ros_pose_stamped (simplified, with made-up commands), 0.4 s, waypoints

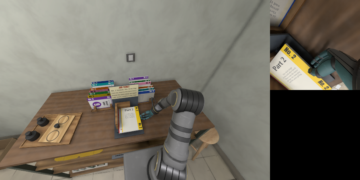R 406 27 46, 4 96 -29, -1 -28 -96, 13, tips 13 26 104, 18 52 105, 3 52 105. Base. Camera 22 144 695, 73 -13 -67, -17 -99 0
pose: {position: {x: 0.4058, y: 0.0271, z: 0.0461}, orientation: {x: -0.801, y: 0.017, z: -0.011, w: 0.598}}
gripper: {position: 0.0134}
thumb: {thumb_x: 0.0130, thumb_y: 0.0264, thumb_z: 0.1042}
index: {index_x: 0.0179, index_y: 0.0523, index_z: 0.1055}
middle: {middle_x: 0.0030, middle_y: 0.0524, middle_z: 0.1050}
base: {forward: 0.0000, left: 0.0000, turn_left: 0.000}

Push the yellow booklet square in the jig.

pose: {position: {x: 0.3926, y: 0.0317, z: 0.0565}, orientation: {x: -0.807, y: 0.002, z: 0.001, w: 0.590}}
gripper: {position: 0.0140}
thumb: {thumb_x: 0.0127, thumb_y: 0.0258, thumb_z: 0.1038}
index: {index_x: 0.0179, index_y: 0.0529, index_z: 0.1048}
middle: {middle_x: 0.0030, middle_y: 0.0522, middle_z: 0.1049}
